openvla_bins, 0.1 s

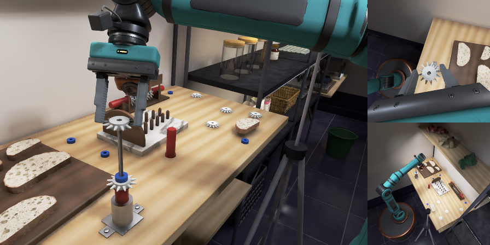R -109 -8 482, -10 99 -5, -99 -10 6, 55. Base. Camera 430, 6 -91 -42

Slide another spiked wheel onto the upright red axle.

128 129 129 128 128 128 104 128 128 128
